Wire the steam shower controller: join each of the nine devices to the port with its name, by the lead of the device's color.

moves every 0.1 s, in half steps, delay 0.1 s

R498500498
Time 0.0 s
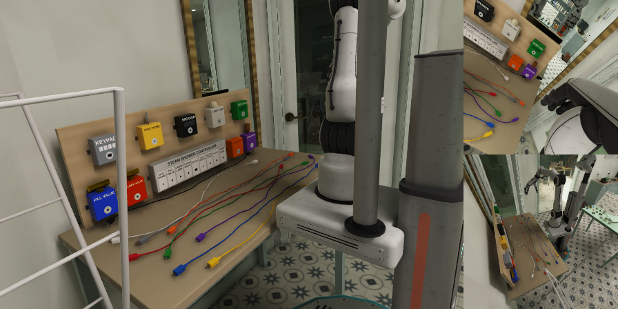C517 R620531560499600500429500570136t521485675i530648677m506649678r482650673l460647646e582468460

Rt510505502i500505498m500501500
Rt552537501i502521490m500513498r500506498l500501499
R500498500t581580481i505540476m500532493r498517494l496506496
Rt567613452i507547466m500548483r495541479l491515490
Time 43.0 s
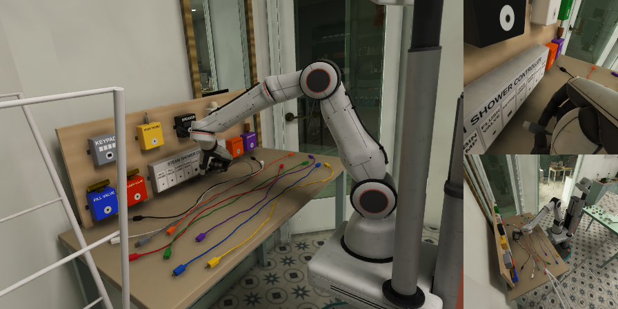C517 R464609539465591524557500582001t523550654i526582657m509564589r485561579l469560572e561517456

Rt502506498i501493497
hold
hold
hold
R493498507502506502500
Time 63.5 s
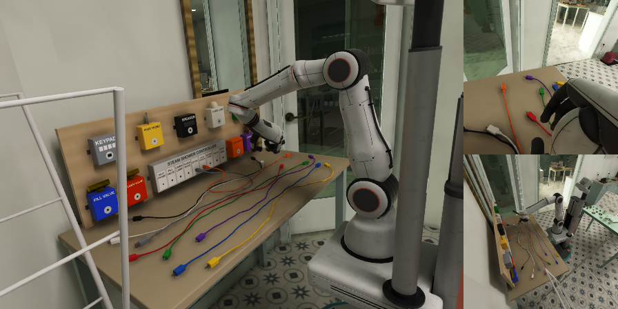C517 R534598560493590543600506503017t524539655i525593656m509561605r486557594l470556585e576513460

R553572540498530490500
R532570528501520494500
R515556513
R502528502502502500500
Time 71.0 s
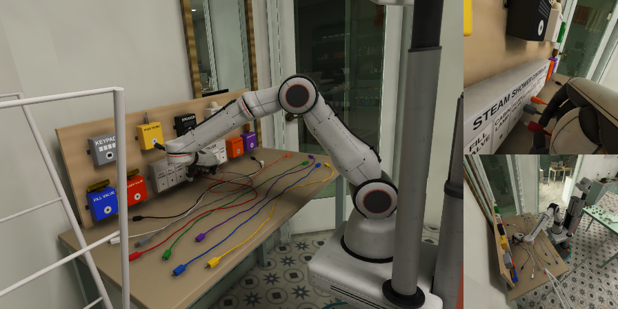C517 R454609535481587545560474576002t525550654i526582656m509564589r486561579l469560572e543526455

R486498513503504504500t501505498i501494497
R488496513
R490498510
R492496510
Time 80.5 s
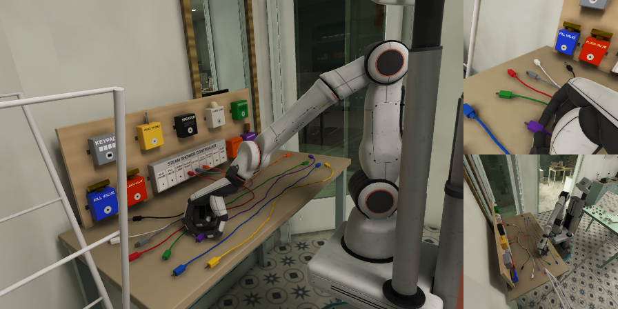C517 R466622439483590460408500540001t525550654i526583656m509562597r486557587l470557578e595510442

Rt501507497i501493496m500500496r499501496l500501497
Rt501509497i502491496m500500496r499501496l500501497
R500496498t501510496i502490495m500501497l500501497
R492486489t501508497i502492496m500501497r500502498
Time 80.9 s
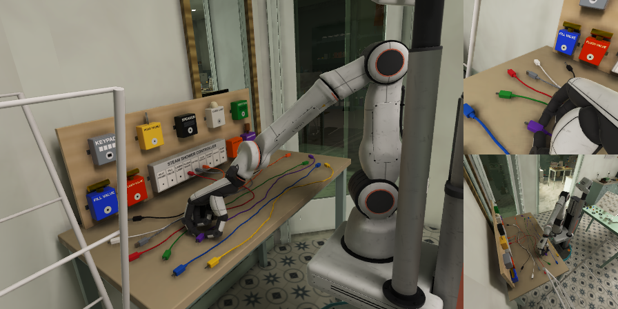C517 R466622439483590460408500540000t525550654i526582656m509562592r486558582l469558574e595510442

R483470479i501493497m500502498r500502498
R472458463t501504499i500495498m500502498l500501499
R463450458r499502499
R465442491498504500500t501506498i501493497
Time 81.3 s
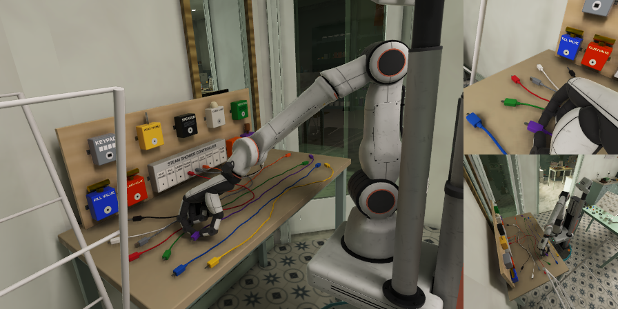C517 R462615433483590461408500540002t524550654i526583656m509564589r486560580l469560572e595510442

R476436533498510500500t501508497i501492496
R490448569498522498500t502509496i502491495
R499468588497530496500t502511496i502490495
R506482593497534496500t502512495i502488494
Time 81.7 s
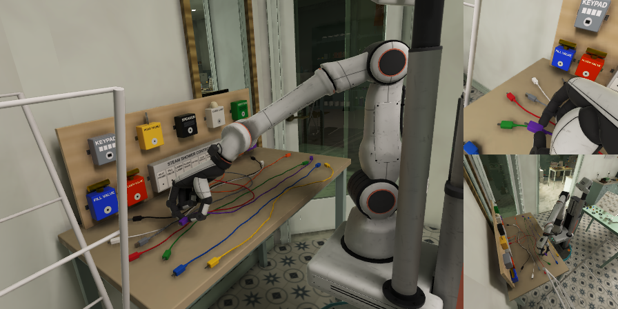C517 R457604442480590462414502550001t525551654i526582656m509564588r485561579l469560572e597510442

R508486592497538496500
R512490591497538496500t502512495
R514492591497536496500
R516494591497536496500
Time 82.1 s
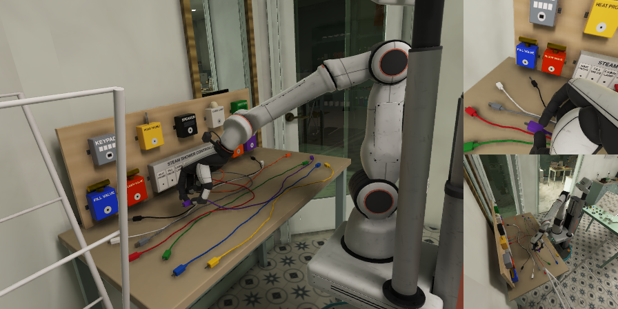C517 R459601461472589465430506571001t524551654i526582656m509564588r485561579l469560572e598510441

R518496590499538496500
R520500588499538496500
R522500587497536496500
R523500585495536497500
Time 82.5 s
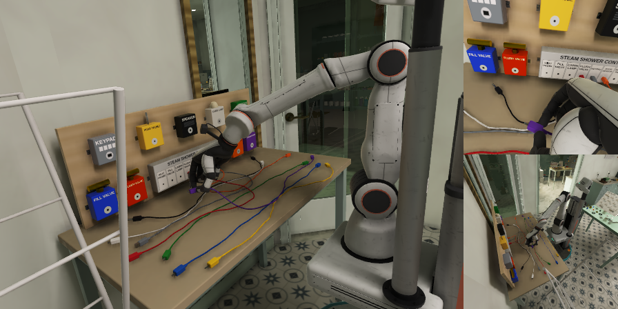C517 R462600480465589471452510587001t524551654i526582656m509564588r485561579l469560572e597510441

R526500587497538496500
R527502582497538496500
R527502582495538497500
R528504580496538499500
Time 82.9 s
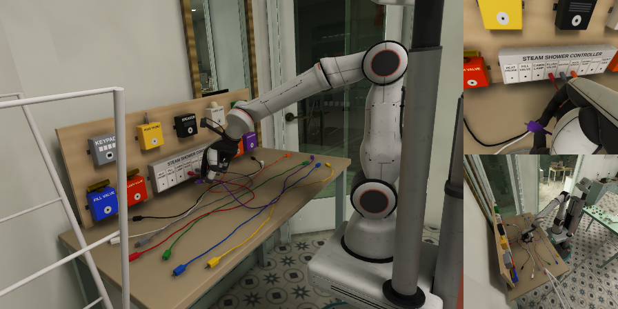C517 R467600499459589477478514596001t524551654i526582656m509564588r485561579l469560572e594510442

R528506580498536498500
R528506578498536498500
R530508576496538499500
R529508574496538499500
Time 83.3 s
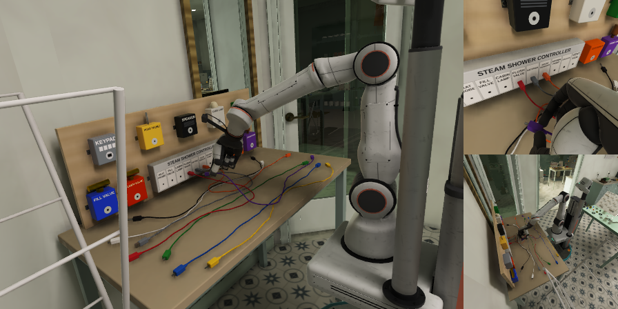C517 R473601516455588486504518598001t524551654i526582656m509564588r485561579l469560572e590510444

R526508570496538499500
R526510570496538501500
R526512568496536501500
R524512567496536501500
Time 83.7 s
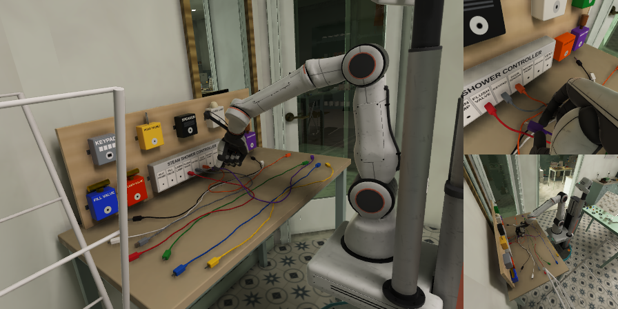C517 R478603532451587495531522592001t524551654i526582656m509564588r485561579l469560572e584510448

R519514565496536501500
R511520573496534501500
R501522575498528502500
R488520562500518502500
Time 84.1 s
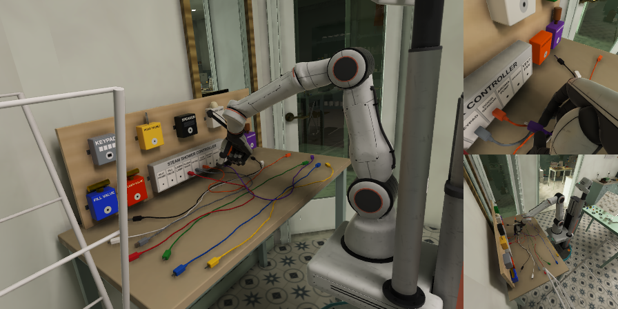C517 R481606548450587505553526581001t524551654i526582656m509564588r485561579l469560572e576513456

R480514543
R484508522
hold
Rt502511496i502489495
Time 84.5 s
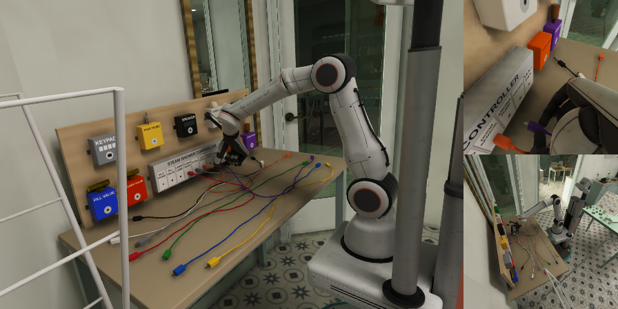C517 R478609557450586507557526578001t524551654i526582656m509564588r485561579l469560572e571515461

Rt502507498i501493497
Rt502505498i501494498
hold
R496496503500502500500t501505498
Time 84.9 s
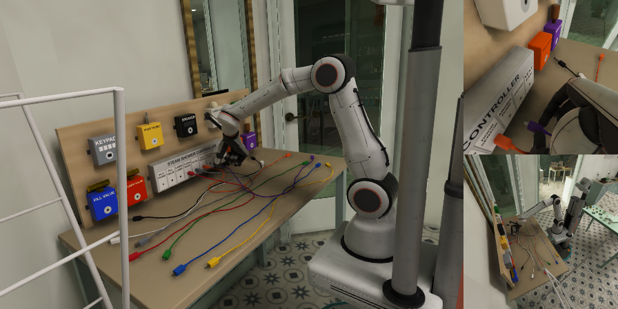C517 R478609556450586508557526578002t525551654i525583657m509564588r485561579l469560572e571515460

R486496511500506500500i501494497
R478498515500508500500
R477500517500506500500t501506498i501493497
R480498514500506502500t501507497i501492496
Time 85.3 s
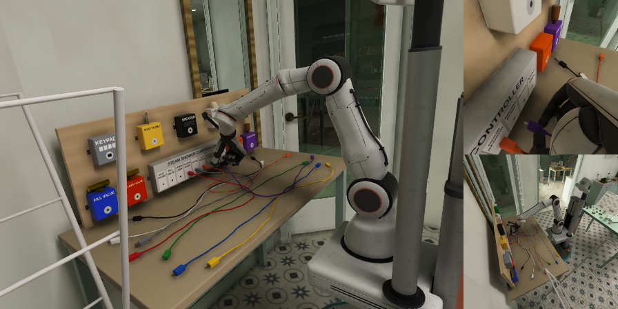C517 R475609559450586510560526576002t525550654i525583657m509564588r485561579l469560572e566517463

R486498513t501509496i502491495
R490498510t501508497i501492496
R492498510t501506498i501494497
R493498506t501505498
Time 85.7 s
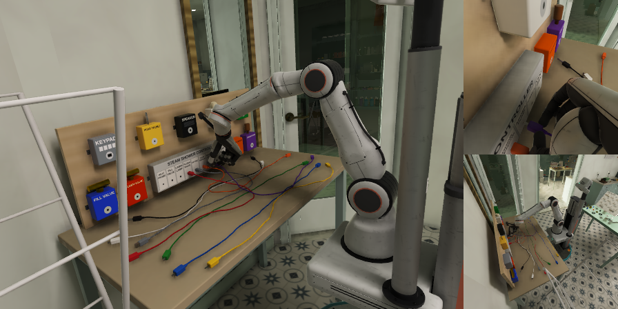C517 R471609562450586511561526574002t525550654i526582656m509564588r485561579l469560572e563518466

R496498503t502506498
Rt502507497i501492496
Rt503509497i502491496
Rt503510496i502490495
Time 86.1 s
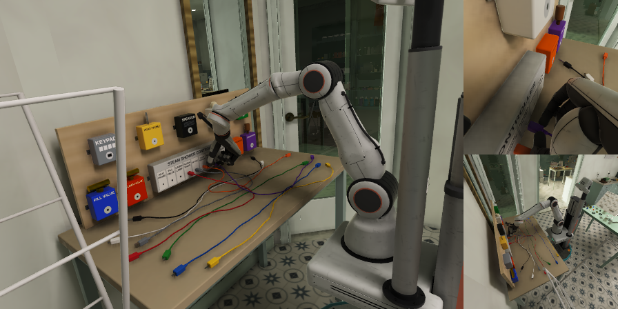C517 R471609562450586511561526574001t524551654i526582656m509564588r485561579l469560572e563518466

R496498503t503516493i503485492m500499501l501499501
R491496506t504519491i504481490
R486496509t504520491
R482496510i500480488
R480494504t503517491i493481488
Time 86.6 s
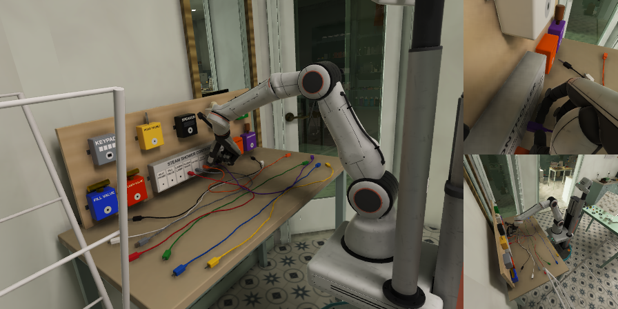C517 R470609564450586511562527574000t522553653i537582657m509563589r485561580l469559573e562519467

Ri493481489
R486498501502496500500
hold
hold
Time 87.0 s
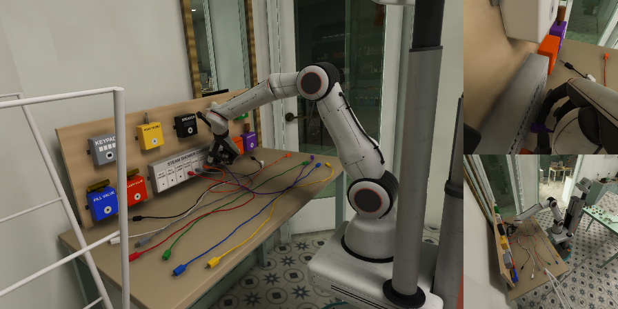C517 R469608564450586512562526574000t519554652i531583657m509563589r485561580l469559573e562519467

hold
hold
hold
R486500503
R482500504
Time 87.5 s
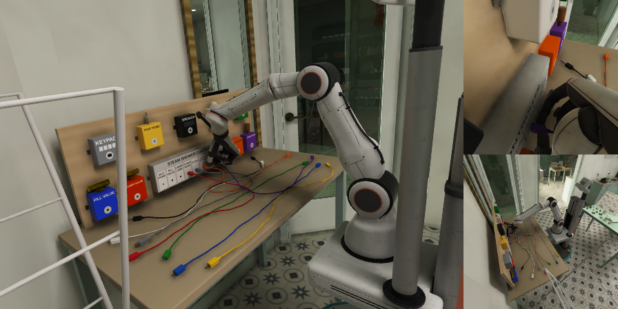C517 R469608564450586512562526574000t519553652i531583657m509563589r485561580l469559573e561519467

R482500504
R482500504
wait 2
R490500502t504509497i499488495
R498498500t501500500i500499500
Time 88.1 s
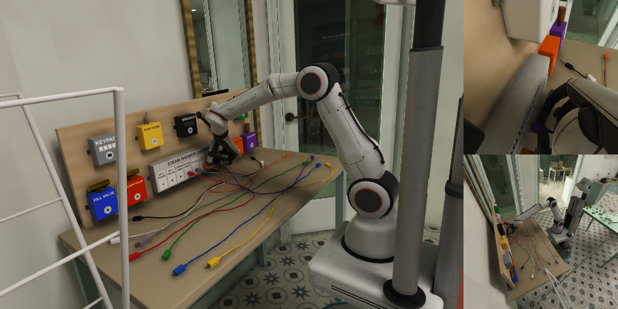C517 R469608564450586512562526574000t519553652i530583657m509563589r485561580l469559573e561519467

Rt500499500i500501500
R498500500t500499500i500502500
R502502498494498501500t500498500i500502500
R507504493489500504500t501498500i501502500
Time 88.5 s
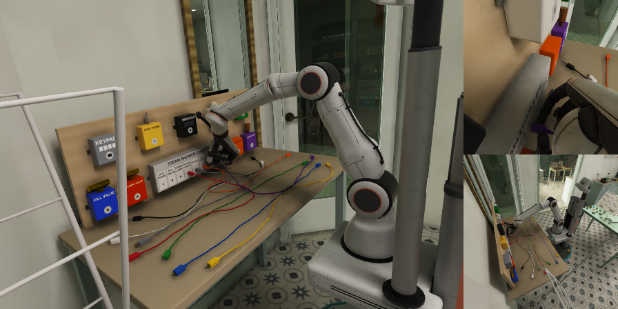C517 R469608564449586510561527574002t518551652i530586657m509563589r485561580l469559573e562519467

R512508489484500509500t503494501i498504500m500499506r500497504l501498503
R516508487482500512500t504495502i497503500m500498510r501496505l501496505
R516504489484500509500t504496502i496502500m500498510r500498509l501498507
R513502491487500507500i497500499m500500508r500499507
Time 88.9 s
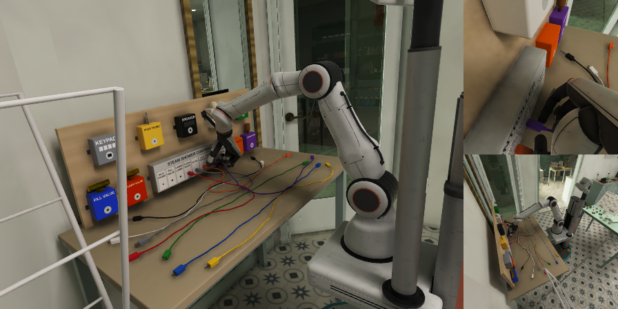C517 R471610561443582500559540570009t522545654i528589657m509561599r486558586l469556578e565518468

R507502494493500504500i498500499m500501506r500500506l501500503
Rt501500500i498500500l500500502
Ri499500500r500500503l500500502
Rl500500503
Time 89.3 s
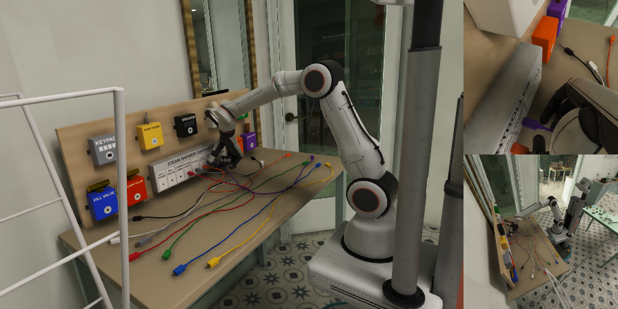C517 R471610560442581498559544568010t524544655i525589657m509562605r486557592l469556582e565518468

Rt500503500i500497500
Rt500505500i500495500r500500501
Ri500495500
Ri501495500
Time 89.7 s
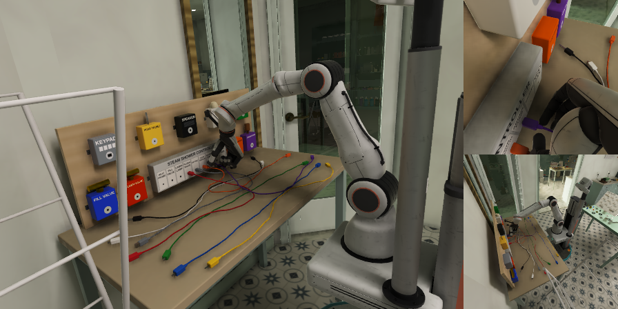C517 R471610560442582498559543568004t524549655i525585657m509562605r486557594l469556584e565518468

Rt500502500i500495500
Rt500503500i500495500
Rt500503500i500495500
R502498500t500504500i500500499
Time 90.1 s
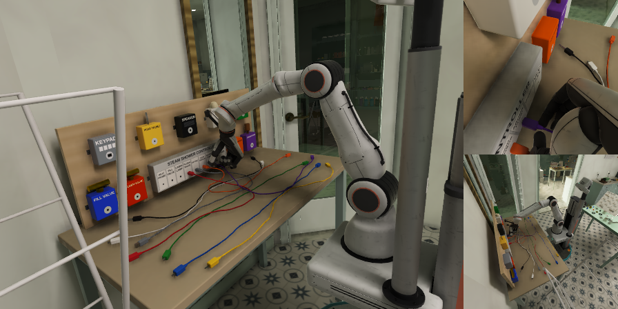C517 R472610560442582498559543568000t524552655i526580657m509562605r486557594l469556584e565518468

Rt500504500
Rt500504500
Rt501503497i501493497m500500499r500500498l501500499
Rt501506495i502489495m500499495r500500496l501501496
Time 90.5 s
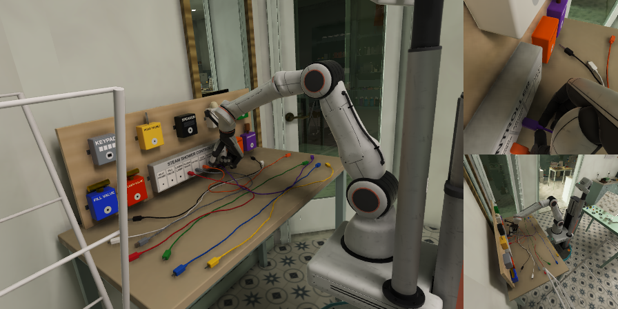C517 R472610560442582498559543568000t524555654i526580656m509562605r486557594l469556584e565518468

Rt502507496r500500496
Rt501507497i502491496m500500495r500500496l501501496
Rt501509496i502490496m500500495r500500496l501501497
R502496500500500502500t501512494i502488494m500500496r500500496l501501497
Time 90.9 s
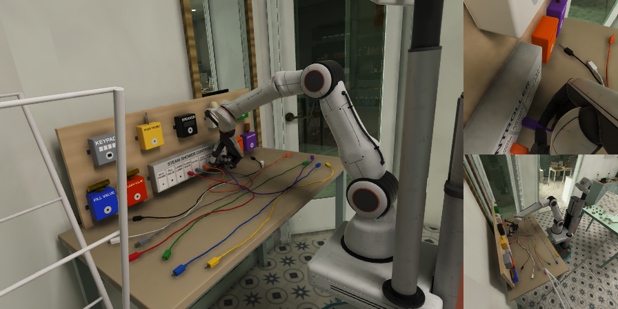C517 R472611560442582498559543568000t525556653i527576655m509562598r486557588l470557579e565518468

R502496500498500502500t502514493i503486492m500500496r500501496l500501497
R496496503t502516492i503484491m500500496r500501496l500501497
R487494509t501517491i500482490m500500496r499501496l500501497
R476488515i497484491m500501496r499501496l500501497
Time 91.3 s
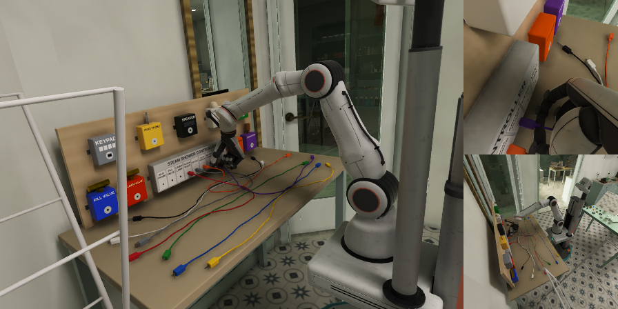C517 R472611560442581497559545567000t526557653i529575655m510562592r486558583l470559575e565518468

R477492517
R479492517m500502498r500502498
hold
Rr500502499
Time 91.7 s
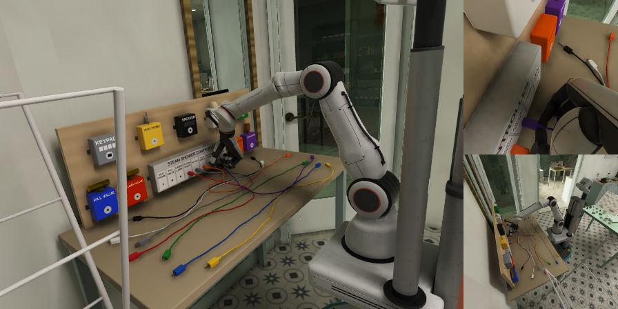C517 R471611561441581498559545567000t525557652i528575654m510564589r486560580l469559573e565519469

hold
hold
R484492511t501510495i501490495m500499504r500499502l501499502
R489494508t500497500i499503500m499497510r500499505l501497508
R493496506t500488503i498512502m499498509r500497512l501498506
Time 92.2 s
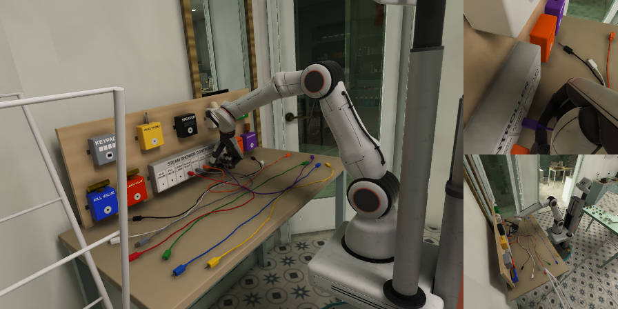C517 R471611561441581499559545567000t524557652i527576654m509563592r486560581l469559574e565518468

R498498502t500487503i498514502m500500506l501498508
R501498504500498498500t500490502i498514503m500500503r500499507l500499506
Rt500497500i499509502m500500503l500499504
Ri500501501m500500503
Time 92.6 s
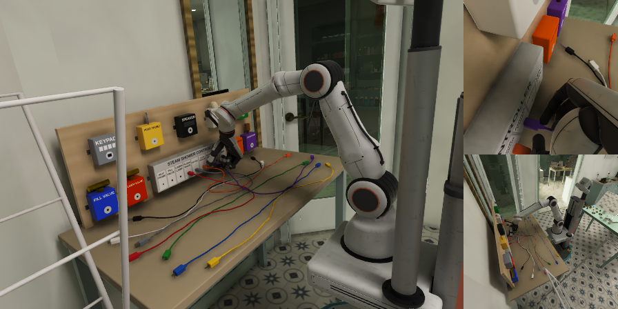C517 R471611561441581498559544568011t524544655i525591656m509561600r486557593l470556584e565519469

Ri500497500m500501505
hold
Rm500500502
R504498497
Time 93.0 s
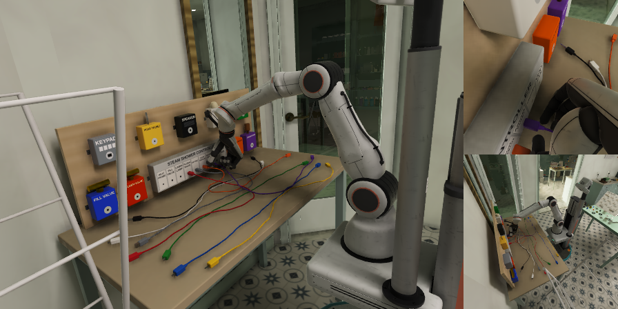C517 R471611561442581498559544568011t524544655i525590657m509562605r486557593l470555584e565519469

hold
R504496497
hold
hold
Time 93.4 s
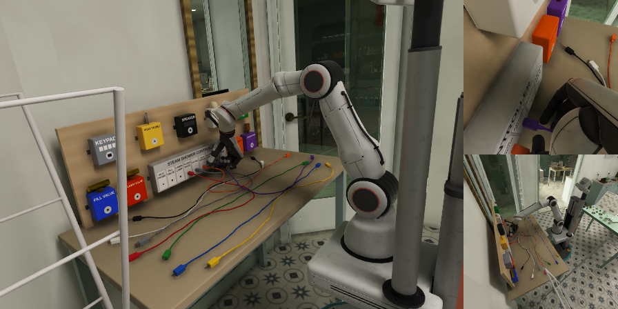C517 R471611561441581498559544568010t524544655i525590657m509562605r486557593l470555584e565518468

hold
R511484492t500496500i500504500
R525468483
R542452473502502500500
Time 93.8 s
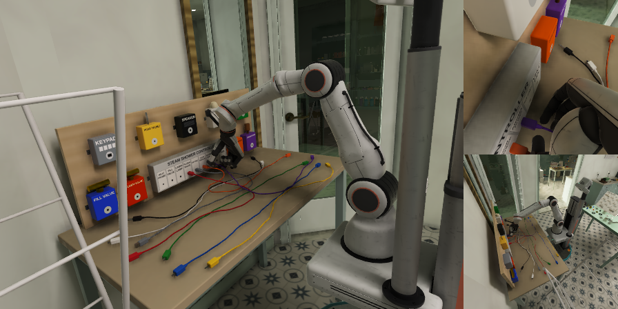C517 R473608559441581498558544568015t524541655i525593657m509562605r486557593l470555584e568517466

R557446470502504498500
R573444479505508495500
R584448493508512490500
R587460515510514488500
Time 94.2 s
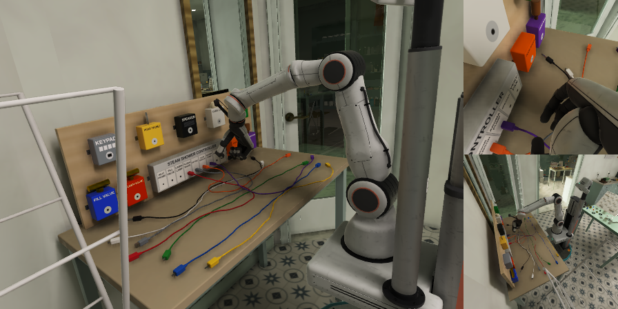C517 R488597555444583505564539566016t524540655i525593657m509562605r486557593l470555584e579512456

R583472536508516488500
R577484558508516488500
R568492572510516488500
R555504579510516488500
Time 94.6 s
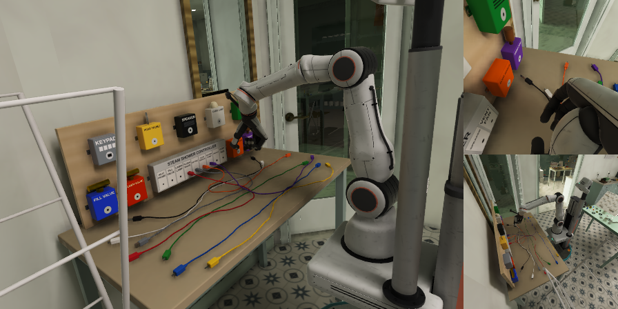C517 R505593566452586516573530561016t524540655i525593657m509562605r486557593l470555584e581512456

R548510586511516485500
R541516590511516485500
R533524591510518488500
R525534591510518488500
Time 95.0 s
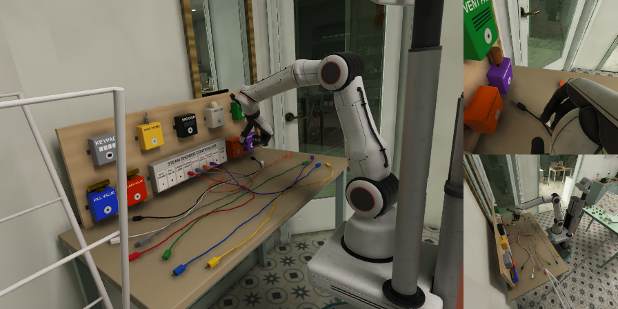C517 R514596585462589526582519553016t524540655i525593657m509562605r486557593l470555584e575515466

R516542589509518486500
R508554578510514488500
R501564563508512490500
R498560541
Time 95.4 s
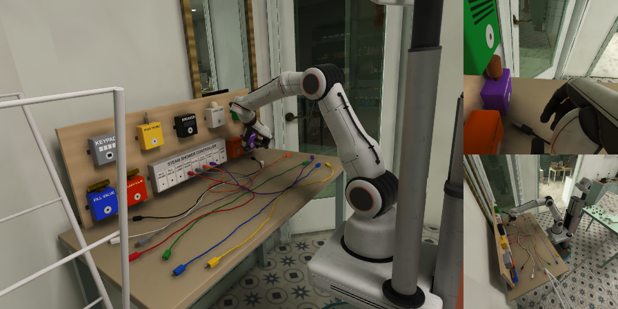C517 R517607602474590534589509545016t524540655i525593657m509562605r486557593l470555584e565523480

R496548519504504497500
R499524504
R500510500
hold
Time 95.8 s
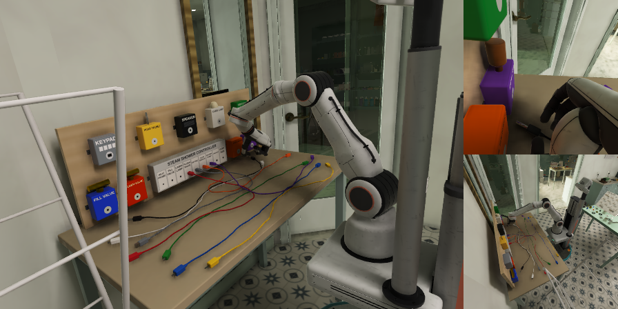C517 R517614605475590535590507544016t524540655i525593657m509562605r486557593l470555584e563526484

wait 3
R500498500
R498498500
hold
hold
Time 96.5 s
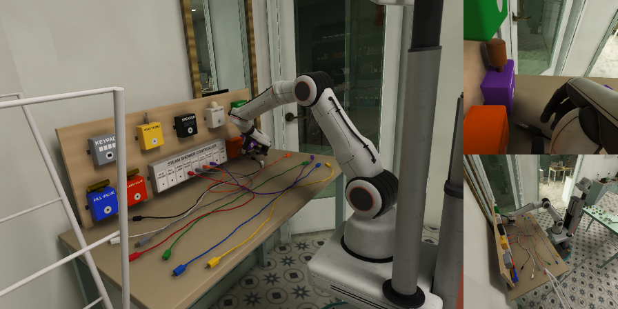C517 R516614606475590535590507544016t524540655i525593657m509562605r486557593l470555584e563526484

hold
R504508499t500503500i500499500
R508518500t500507498i500496498m500500499r500500499l501500499
R509524502502502500500t500504500i500497500m499500500r500500501l501500500
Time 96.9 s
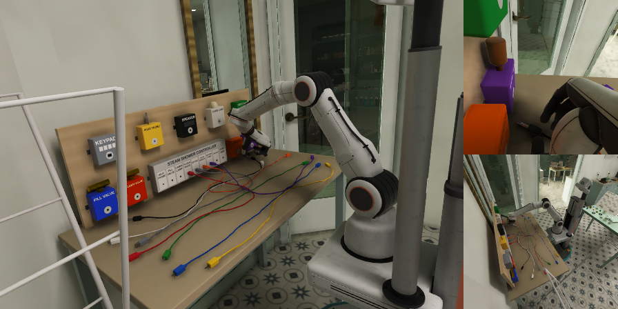C517 R517616606475590535590507544012t524543654i525592656m509562605r486557593l470555584e562527484

R506522501t500502499i500497499r499500500
R504520499t501506498i501493497m500500497r500500497l500501497
R504516499t501512495i502488494m501500495r500500496l501500496
Rt500497501i500500501m500501502r500500501l500500501
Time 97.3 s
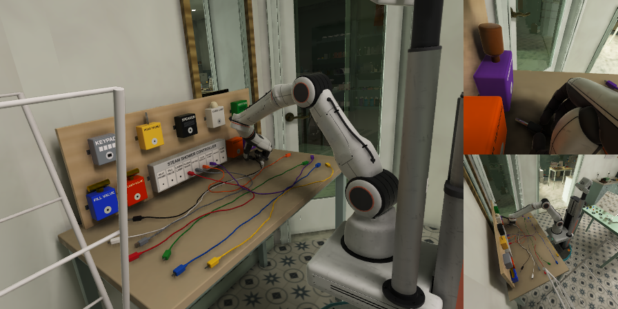C517 R518621606476590536590507543001t525551652i526584653m509561601r486557591l470556581e562528485

Rt499493503i499505504m500500503
Rt499492504i499506504m500500503
Rt499497501i499502501m500500501r500500501
Rt500505500i500498501
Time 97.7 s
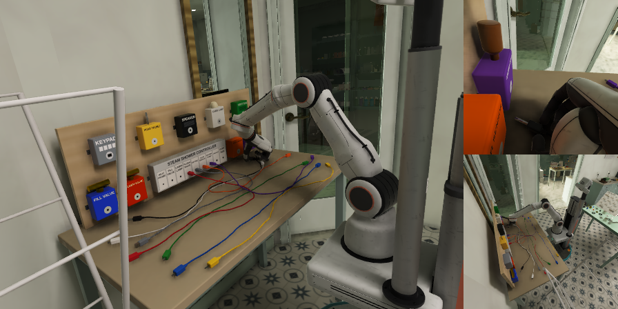C517 R518621606476590536590507543010t524543655i525589656m509561605r486557594l470556584e562528485

Rt500508499i500496500
Ri500495500
Rt500503500i500495500
Rt500497500i500499500
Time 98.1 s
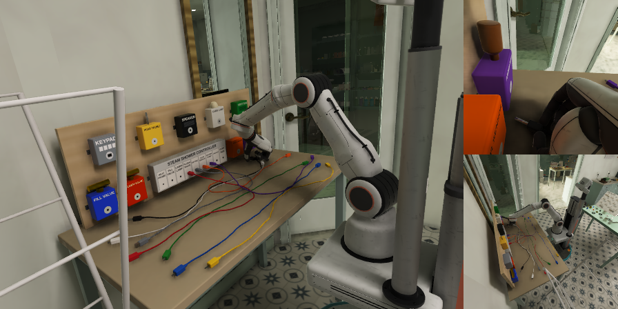C517 R518621606476590536590507543002t524550655i525585657m509561605r486557594l470556584e562528486

Rt501502498i501496498m500500498r500500498l501500499
Rt502508495i502491495m500500496r500500496l501500496
Rt501512495i502489494m500500495r500500496
Rt501506498i501494497m500500495r500500496l501501496
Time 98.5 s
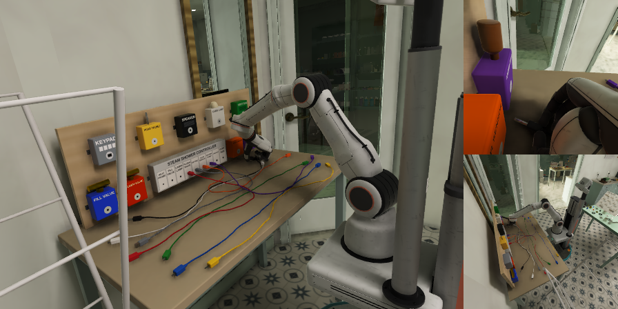C517 R518621606476590536590507543000t525551653i526583655m509561601r486557590l470556581e562528486

R502498500t500504500i500496499m500500495r500500496l501501496
Rm500500496r500501496
Rt500504499m500500496r500501496l500501497
Ri501495498m500500496r500501496l500501497
